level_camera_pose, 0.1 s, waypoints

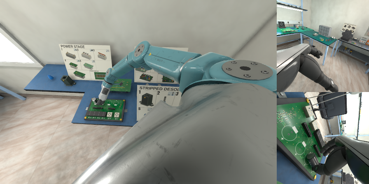R -276 597 332, -56 83 8, -14 0 -99, 43, tips 15 18 124, 21 76 125, 4 76 125. L -478 263 0, -60 64 47, 62 0 79, 96, tips 15 12 123, 21 -106 124, 4 -106 125. Base. Head -44 56. Camera 1448, 0 83 56, 100 0 0
R431649333444583508486500401043t500500500i500500500m500500500 L380566250440564547562500579096t500500500i500500500m500500500 B500500500 E500500

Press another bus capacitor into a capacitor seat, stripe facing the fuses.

R431653333444582506488500401042 L381566250 E502499
